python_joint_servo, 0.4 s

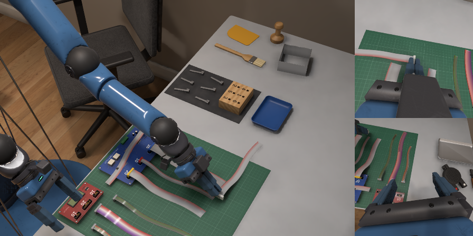R joints 1 -2 130 0 -83 163, 533 -222 938, 71 -1 -71, 19 -96 20, 94. L joints -14 45 40 -10 -40 14, 813 53 838, 71 -7 -70, -10 -100 0, 5. Torso joints 631. Camera 1088 -628 1946, -33 59 -74, 89 45 -4
right.servo_j([0.018, -0.040, 2.270, 0.007, -1.447, 2.845])
right.gripper.move(0.094)
left.servo_j([-0.250, 0.780, 0.690, -0.166, -0.690, 0.238])
left.gripper.move(0.005)
torso.move(0.631)

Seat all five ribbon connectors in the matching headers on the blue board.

right.servo_j([0.017, -0.042, 2.273, 0.006, -1.447, 2.846])
left.servo_j([-0.241, 0.730, 0.848, -0.112, -0.809, 0.154])
left.gripper.move(0.000)
